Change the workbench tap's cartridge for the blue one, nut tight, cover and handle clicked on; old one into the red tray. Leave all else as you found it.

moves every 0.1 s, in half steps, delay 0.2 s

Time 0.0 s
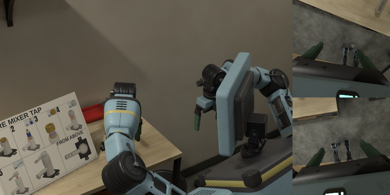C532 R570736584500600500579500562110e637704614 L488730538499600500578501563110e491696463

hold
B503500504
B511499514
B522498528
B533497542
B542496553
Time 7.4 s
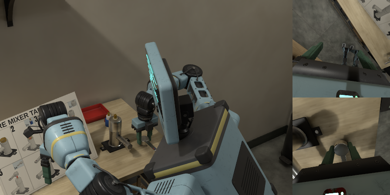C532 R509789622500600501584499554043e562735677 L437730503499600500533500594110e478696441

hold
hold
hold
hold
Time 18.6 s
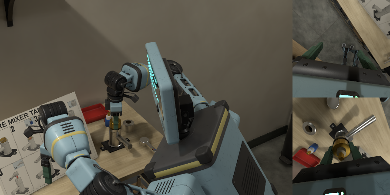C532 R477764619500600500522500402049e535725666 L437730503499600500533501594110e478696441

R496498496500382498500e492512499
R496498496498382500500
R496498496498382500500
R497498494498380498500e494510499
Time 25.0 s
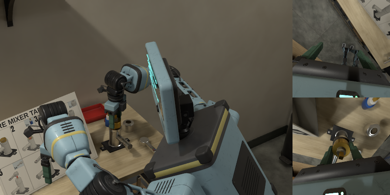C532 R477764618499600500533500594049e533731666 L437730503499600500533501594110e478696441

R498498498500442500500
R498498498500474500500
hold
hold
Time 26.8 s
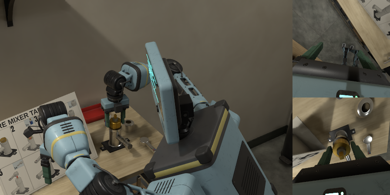C532 R477764618500600500595500533059e535723665 L437730503499600500533501594110e478696441

R500500500500612500500
R500500500500614500500
R500500500502616500500e506482495
R500500500502618500500
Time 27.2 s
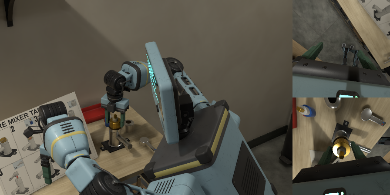C532 R477763618500600500587499450059e536721665 L437730503499600500533501594110e478696441

R500500500500618502500
R500500500500618502500e508480495
R500500500500618500500
R500498500500618500500e507476493
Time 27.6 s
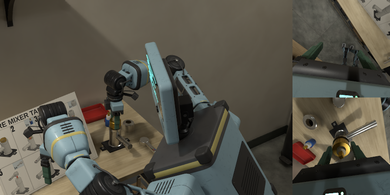C532 R476764618500600500527500404059e537718664 L437730502499600500533500594110e478696441

R500500500500618500500
R500500500500618500500
R500500500500612500500
R500500500500606500460
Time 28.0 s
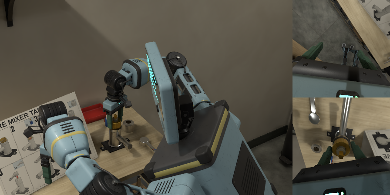C532 R476763618500600500433500426059e539713663 L437730503499600500533501594110e478696441

R500500500500574500460e498504500
R500500500500534500460
R500500500500488500490
R500500500500450500490
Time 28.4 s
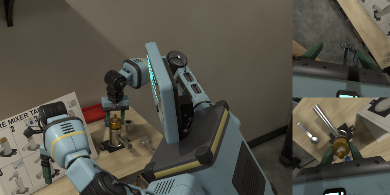C532 R477764618500600500402500482049e539711662 L437730503499600500533501594110e478696441

R500500498500420500490
R500500498500398500500
R500500498500388500500
R500500500500386500500
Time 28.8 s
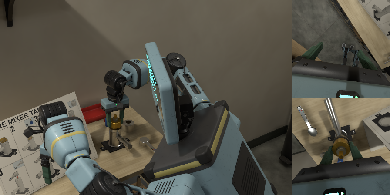C532 R477764618500600500418500442049e539714663 L437730503499600500533501594110e478696441

R500500500500386500500e494516505
R500500500500386500500
R500500500500386500500
R500500500500386500500e494512501
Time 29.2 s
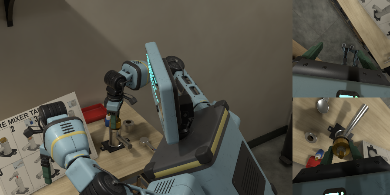C532 R477763618500600500480500402049e537719664 L437730503499600500533501594110e478696441

R500500500500386500500
R500500500500386500500
R500500500500384500500
R500498500500386500500e494512501
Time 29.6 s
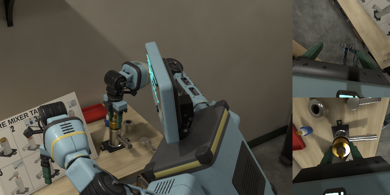C532 R477763618500600500570500428049e536722665 L437730502499600500533500594110e478696441

R500498500500388500500
R500498500500386500500
R498498500500384500500e496510500
R498498500500386500500
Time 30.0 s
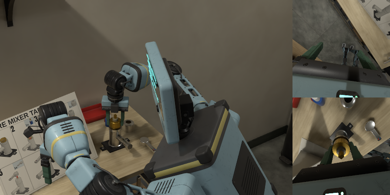C532 R477763618500600500600500507049e535726666 L437730503499600500533501594110e478696441

R498498500500386500500
R498498500500386500500
R498498500500386500500e494510499
R498498500500388500500
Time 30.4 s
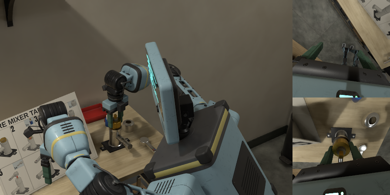C532 R477763618500600500567500574049e534729666 L437730503499600500533501594110e478696441

R498498500500398500500e496498496
R498498500500418500500
R498498498500448500500
hold
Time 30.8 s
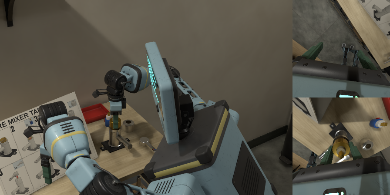C532 R477763619500600500483500599049e533731666 L437730503499600500533501594110e478696441

hold
R498500498500546500510e504488500
R498500498500592500500e506476497
R498500500500612498500e514464498
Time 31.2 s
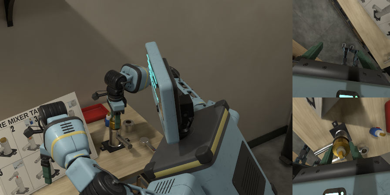C532 R477763619500600500472500596049e533731666 L437730503499600500533501594110e478696441

R500500500500616500500
R500500502500618500500e508482499
R500500500500618500500
R500500500500616500500e506482497
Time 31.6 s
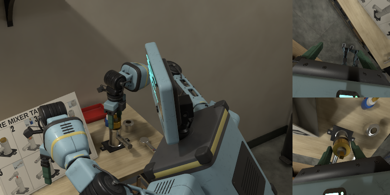C532 R477763618500600500554500584059e535725665 L437730502499600500533501594110e478696441

R500502500500618500500
R500500500500612500500
R500500500500608500500
R500498500500610500500
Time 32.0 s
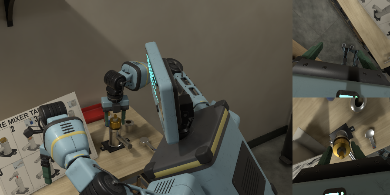C532 R476763618500600500599500511059e536722665 L437730502499600500533501594110e478696441

R500500500500616500500
R500500500500618500500e506482495
R500500500502618500500
R502500500502618500500
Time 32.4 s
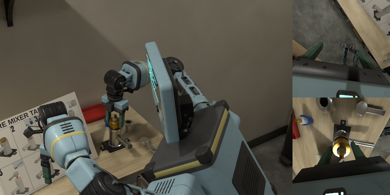C532 R476763618500600500574500432059e537720665 L437730503499600500533501594110e478696441

R500500500500618500500e508480495
R500500500500618500500
R500498500500618500500
R500500500500616500500e507478493
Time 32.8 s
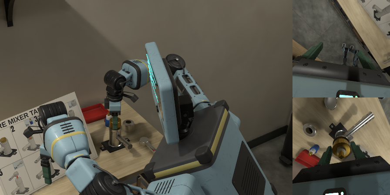C532 R477763619500600500493500400059e538716664 L437730503499600500533501594110e478696441

R500500502502616500500
R500500500502612500500
R500500500500606500460e500504502
R500500500500574500460e495518507
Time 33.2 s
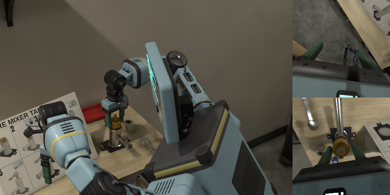C532 R477763619500600500418500442059e539711662 L437730503499600500533501594110e478696441

R500500500500532500460e495518507
R500500500500488500490e493524509
R500500500500452500490
R500500500500420500490
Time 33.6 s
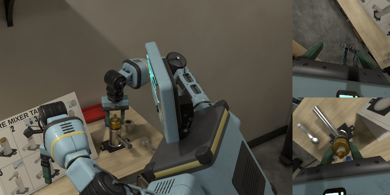C532 R477763618500600500402500481049e539713663 L437730503499600500533501594110e478696441

R500500500500398500500
R500500500500390500500
R500500500500386500500e496512502
R500500500498386500500
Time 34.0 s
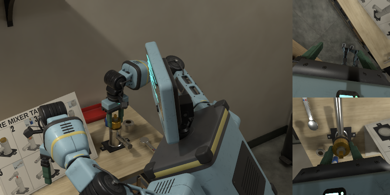C532 R477763618500600500433500426049e537718664 L437730503499600500533501594110e478696441

R500498500498386500500
R500498500498388500500e496508500
R500498500498394500500
R500496500498394500500e498504500
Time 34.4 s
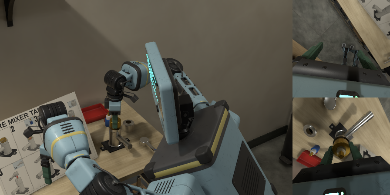C532 R477763618500600501513501401049e536722665 L437730502499600500533500594110e478696441

R500496500498390498500
R500496500498386498500
R500496500500386500500
R500494500500386500500e496510500
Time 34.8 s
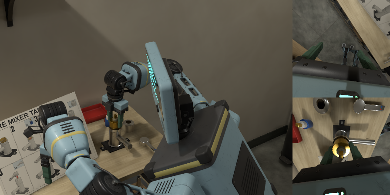C532 R477763618500600500581500442049e535723665 L437730503499600500533501594110e478696441

R500494500500386498500
R498494500500386498500
R498494500500386500500e494508499
R498494500500388500500
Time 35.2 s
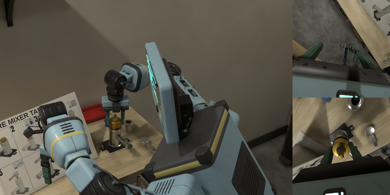C532 R477763618500600500597500525049e534727666 L437730503499600500533501594110e478696441

R498492500500386500500
R498490500500386500500e496504498
R498486500500386500500
R498484500500396500500e493496495
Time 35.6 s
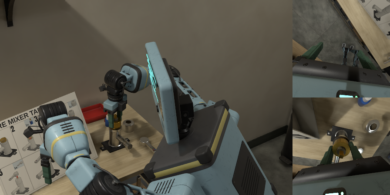C532 R477763618500600500544500590049e533730666 L437730503499600500533501594110e478696441

R498488500500414500500e498492496
R500496500500442500500
R500498500500472500500
hold
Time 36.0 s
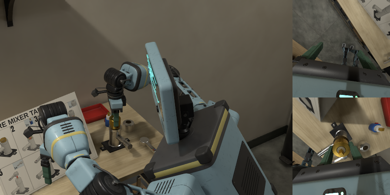C532 R476761619500600500474500597049e532730665 L437730502499600500533501594110e478696441

hold
R500474500e503470494
R500446500e505454489
R500426496500502500500e498454484
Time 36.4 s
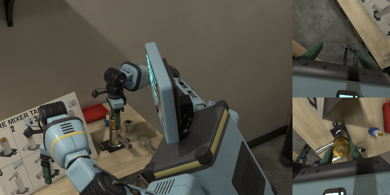C532 R476760619500600500468500595049e532730665 L437730503499600500533501594110e478696441

R499424490500506500500
R495450470500514500500
R490486447500522500500
R486520427500530500500
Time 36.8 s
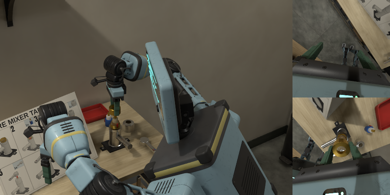C532 R476745617500600500471500596049e532720662 L437730503499600500533501594110e478696441

R483542415500536500500e460494464
R483556415500538500500e460500464
R485562419500540500500e460506464
R488572429498540500500e462514468
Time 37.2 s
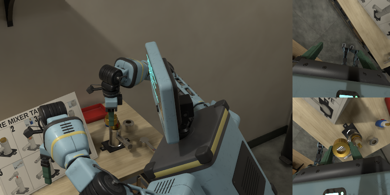C532 R473750600500600500495500600049e524718655 L437730503499600500533501594110e478696441

R489580441498538500500
R493592456498536500500
R495598470500532500500
R498590486500520500500
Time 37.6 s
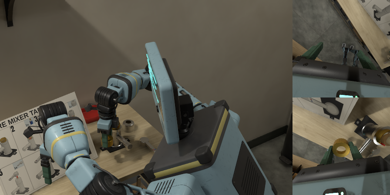C532 R470767586500600500525500597049e516721648 L437730503499600500533501594110e478696441

R502580496
R502562500
R500542500
R500520500
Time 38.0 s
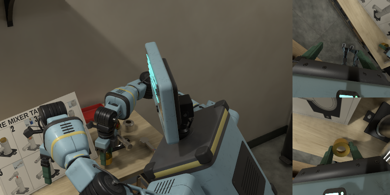C532 R470787583501600500537500593049e512730647 L437730503499600500533501594110e478696441

R500508500500500502519
hold
hold
hold
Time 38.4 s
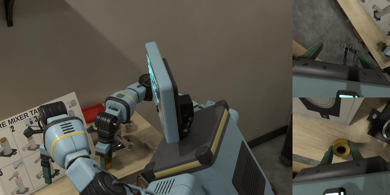C532 R469791583500600500537500593056e511733647 L437730503499600500533501594110e478696441

R500500500
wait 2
R500474500
R500444502500502500500
R501418506500510500500
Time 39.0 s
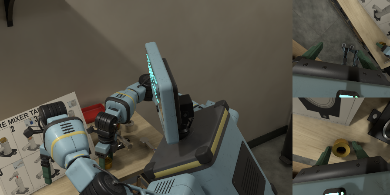C532 R469791583500600500537500593068e511733647 L437730503499600500533501594110e478696441

R502406516500520498462
R504404532500528498500
R507410545500532500500
R510416557500534500500e541458524
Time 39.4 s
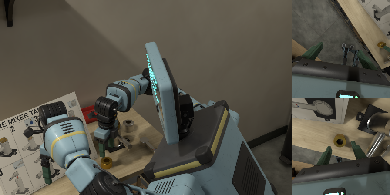C532 R470772586500600500546500589055e513726648 L437730502499600500533500594110e478696441

R514424569500536500500e547462529
R515432577502536500500e550470531
R515438581502534500500
R515450579500530500500
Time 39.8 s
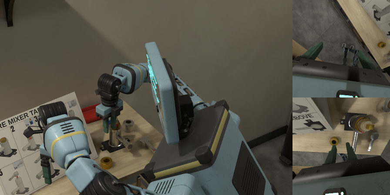C532 R472756597500600500565500576030e522717653 L437730502499600500533500594110e478696441

R514466571500526500500
R510500553502520498500
R506532532502512498500
R502548516
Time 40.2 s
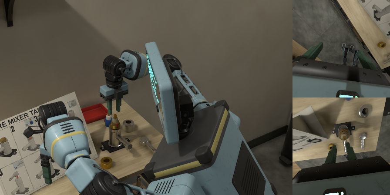C532 R476744615499600500582501557030e532715660 L437730503499600500533500594110e478696441

R500544504
R500530500
hold
R500502498
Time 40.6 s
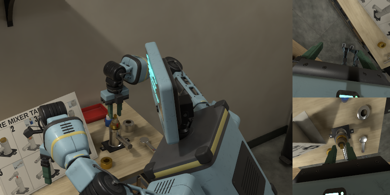C532 R476753618501600500584499554030e535719663 L437730503499600500533500594110e478696441

Re502496500
hold
R500500500
R500500502500500500470
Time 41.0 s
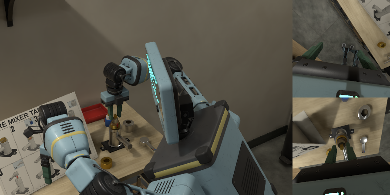C532 R476754618500600500584499554030e535719663 L437730503499600500533501594110e478696441

R500500502500498500500
R502500502
R502500502
hold
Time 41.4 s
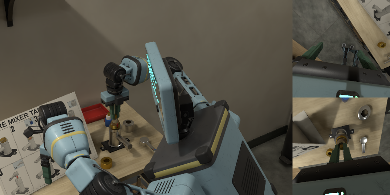C532 R476754618500600500584499555010e535719663 L437730503499600500533501594110e478696441

hold
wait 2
R500474500
R498450502
R495444511
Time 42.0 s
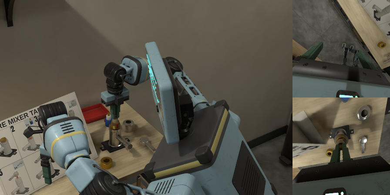C532 R477754618500600500584500555009e535719664 L437730503499600500533501594110e478696441

R489454525500500502500e503478492
R476480555
R465508580
R458524595
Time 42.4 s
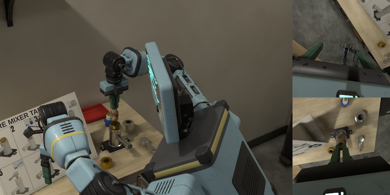C532 R475743622500600500583500555009e535715662 L437730502499600500533501594110e478696441

R454528596
R456528595502500500500
R456528595
R455530598
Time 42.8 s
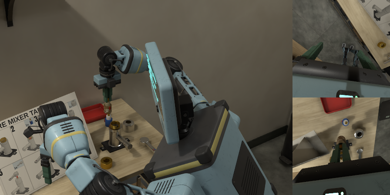C532 R466748643500600499584500555009e535719664 L437730503499600500533501594110e478696441

R456532595e474508487
R459540587
R464546576
R475552551
